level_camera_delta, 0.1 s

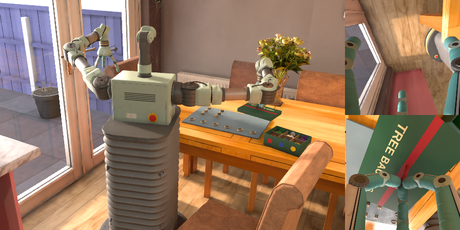R 506 698 1845, 0 100 0, -61 0 -79, 3, tips 0 -12 132, 7 5 131, -6 4 132. L -417 575 2153, 0 100 0, 98 0 -19, 142, tips 0 82 147, 71 -41 147, -71 -41 147. Base. Camera 1619, 1 38 93, 100 -1 0

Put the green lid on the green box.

R531500434499503500497t500503498i498498498m503497497 L500500500500500500500 B500500500
